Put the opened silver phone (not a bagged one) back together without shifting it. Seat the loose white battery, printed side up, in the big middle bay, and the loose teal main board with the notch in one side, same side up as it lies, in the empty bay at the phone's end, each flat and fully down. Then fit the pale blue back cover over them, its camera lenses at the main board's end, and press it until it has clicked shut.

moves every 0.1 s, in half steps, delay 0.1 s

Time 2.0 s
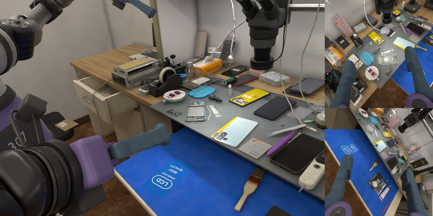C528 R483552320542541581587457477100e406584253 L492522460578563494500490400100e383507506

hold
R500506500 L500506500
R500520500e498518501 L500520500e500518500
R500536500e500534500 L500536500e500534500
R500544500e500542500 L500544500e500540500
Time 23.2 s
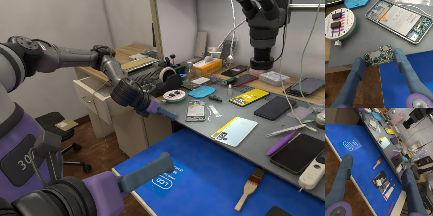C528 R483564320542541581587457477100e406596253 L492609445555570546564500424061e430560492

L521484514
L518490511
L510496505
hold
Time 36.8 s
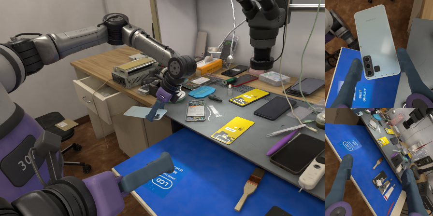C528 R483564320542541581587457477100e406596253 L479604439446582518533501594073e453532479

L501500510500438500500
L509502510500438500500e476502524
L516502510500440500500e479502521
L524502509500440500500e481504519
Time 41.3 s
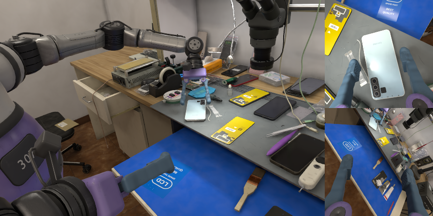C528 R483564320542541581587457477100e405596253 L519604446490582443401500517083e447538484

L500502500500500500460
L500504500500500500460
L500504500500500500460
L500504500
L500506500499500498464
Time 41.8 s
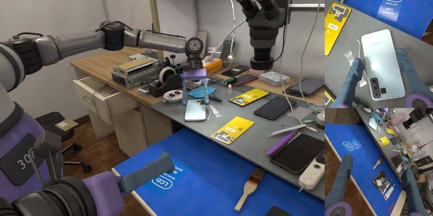C528 R483564320542541581587457477100e405596253 L519605446490582443401500517056e447538484

L500508500
L500510500
L502510499
L502512499
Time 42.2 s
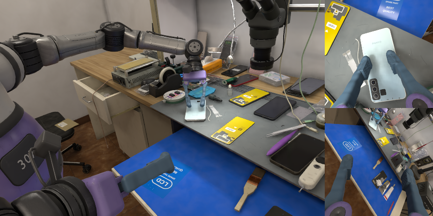C528 R483564320542541581587457477100e405596253 L519607446491582443401501517032e447539484

L500516500
L498516501
L498520501
L498526501
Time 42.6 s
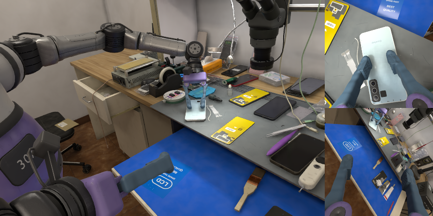C528 R482564320542541581587457477100e405596253 L519608446491581443401501517032e448540483

L498532501
L498534501
hold
L498528501
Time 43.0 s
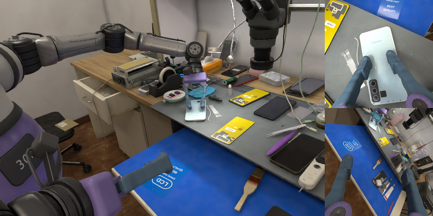C528 R482564319542541581587457477100e405596253 L519608446491581442401501517032e448541483

L498518501e502494499
L498502501e497486503
L498482501e496490508
L498474501e494492508
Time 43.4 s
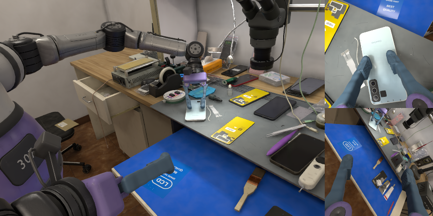C528 R483564320542541581587457477100e406596253 L519607446490582443401500517032e448539484

L500480500e497490503
Le502494499
hold
hold
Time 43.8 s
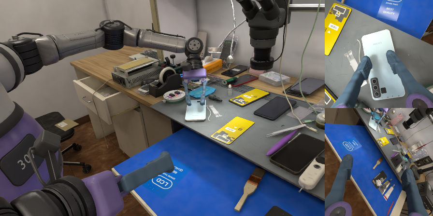C528 R483564320542541581587457477100e405596253 L519605446490582443401500517032e447538484

L494484494500500500540
L483470486500500500540
L464464474500500500540
L448462462500500500540
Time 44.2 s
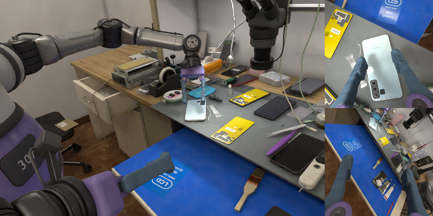C528 R483564320542541581587457477100e406596253 L515600443491582443401500517072e443535488

L442460457500500500528
L442460457
L448466462
L456472468
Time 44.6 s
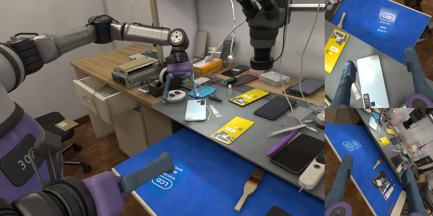C528 R483564320542541581587457477100e405596253 L504592435491582444401501517100e436533493

L467478475
L478482482
L487492492
L495498497
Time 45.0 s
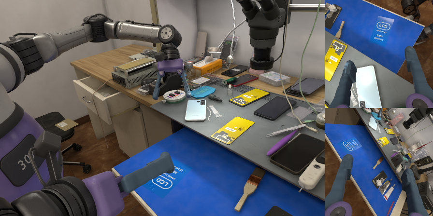C528 R483564320542541581587457477100e406596253 L497587430491582444401501517100e431531496

hold
hold
hold
hold
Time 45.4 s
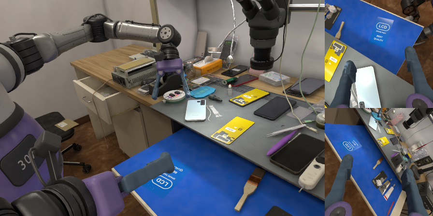C528 R483564320542541581587457477100e405596253 L497587430491582443401501517100e431532496

hold
hold
hold
hold
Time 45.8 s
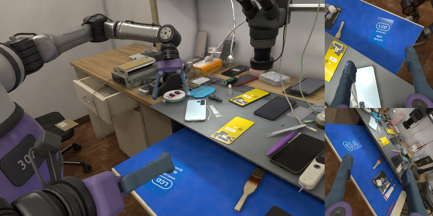C528 R483564320542541581587457477100e405596253 L497587430491582443401500517100e431532496

done
